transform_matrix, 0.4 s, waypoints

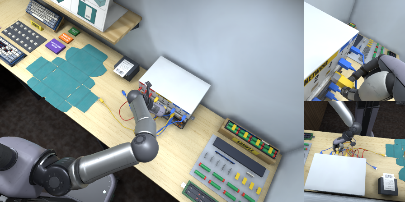R 519 -369 189, 42 -16 -89, -26 -97 5, 3, tips 14 29 104, 14 51 105, 5 38 52, -9 36 47. Base. Camera 81 -424 1130, 44 12 -89, 36 -93 5
matrix: 0.872 -0.257 0.418 0.519 -0.209 -0.965 -0.157 -0.369 0.443 0.049 -0.895 0.189; gripper: 0.003; thumb: 0.014 0.029 0.104; index: 0.014 0.051 0.105; middle: 0.005 0.038 0.052; ring: -0.009 0.036 0.047
base: 0.000 0.000 0.000

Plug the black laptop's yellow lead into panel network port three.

matrix: 0.874 -0.256 0.414 0.526 -0.207 -0.965 -0.160 -0.371 0.441 0.054 -0.896 0.188; gripper: 0.000; thumb: 0.014 0.037 0.101; index: 0.015 0.042 0.102
